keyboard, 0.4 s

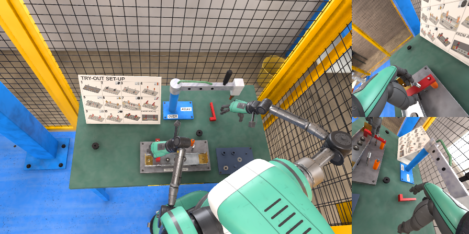R 396 1177 600, 2 100 5, -90 -1 44, 93, tips 15 -6 124, 23 102 126, 6 102 125, -10 40 66, -21 39 60. L 7 1238 414, -1 100 5, 100 1 2, 32, tips 15 -23 125, 23 -70 125, 6 -70 126, -10 -40 66, -21 -39 59. Base. Camera 1336, 7 89 44, 100 -8 0

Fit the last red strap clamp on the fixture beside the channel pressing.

R> a48 f58 w62 i17 q21 l4 x37 thumb 0 15 0 index 0 -15 0 middle 0 -15 0 L> a58 r29 s35 i1 e12
